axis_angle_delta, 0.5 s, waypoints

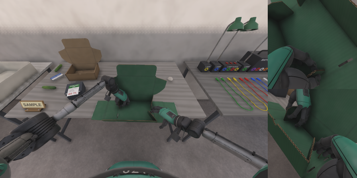R 370 -137 829, 18 34 -92, 80 49 33, 88, tips 15 -5 124, 20 98 125, 4 98 125, -12 99 122, -27 97 106. L 488 107 817, 2 33 -95, -2 95 32, 21, tips 22 -46 122, 24 -59 122, 3 -106 126, -12 -107 122, -28 -108 100. Base. Head 0 43. Camera 102 -1 1376, 69 0 -72, 0 -100 0

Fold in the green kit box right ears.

right position: -0.1 -0.6 -0.3; rotation: 0.19 0.73 -0.65 0.4; gripper: 8.9; thumb: 0.0 0.0 0.0; index: 0.1 0.1 -0.1; middle: 0.0 0.0 0.0; ring: 0.0 0.0 0.0; little: -0.1 0.2 -0.1
left position: 0.0 0.5 -1.5; rotation: 0.86 0.51 0.07 2.4; gripper: 0.6; thumb: 0.0 -2.7 -1.6; index: -0.3 1.7 -0.7; middle: 0.1 0.2 0.1; little: -0.1 0.0 0.0
base: 0.0 0.0 0.0
